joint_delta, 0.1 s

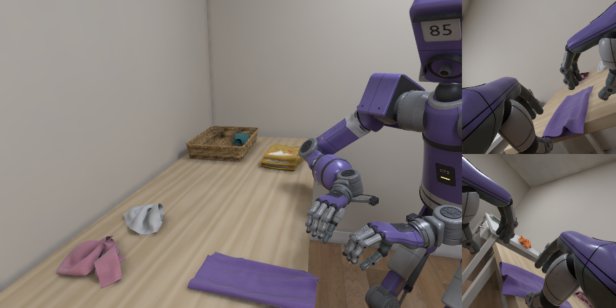R joints 53 49 -67 133 -33 -54 78, 467 -54 877, 63 24 -74, 70 26 67, 42, tips 15 18 124, 21 75 125, 4 75 125, -13 76 122. L joints 61 51 -76 133 -35 -58 84, 467 57 877, 63 -23 -74, -70 25 -67, 42, tips 15 -18 124, 21 -75 125, 4 -75 125, -12 -76 122. Torso joints 396. Base. Camera 996 458 1333, -44 -85 -30, -88 47 -3

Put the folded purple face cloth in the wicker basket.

R501499500499501500499501t500500500i500500500m500500500r500500500 L500500500499501502501501t500500500i500500500m500500500r500500500 B502514485
